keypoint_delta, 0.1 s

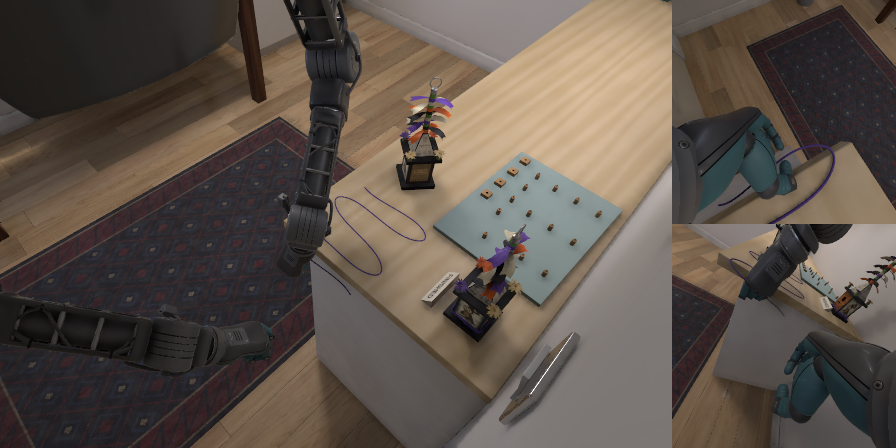R -162 828 321, 0 100 -1, 88 0 47, 9, tips 18 30 106, 18 64 108, 7 44 74, -10 40 66. L -71 838 572, 28 74 61, 62 -63 48, 10, tips 18 -29 106, 18 -64 108, 6 -43 74, -10 -40 66. Base. Camera 1612, 1 79 62, 100 -1 0

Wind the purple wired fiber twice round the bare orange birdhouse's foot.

R500500501496500498504500502t500500500i500500500m500500500r500500499 L501501503496505496504497502t500495500i500504500m500500500r500500500
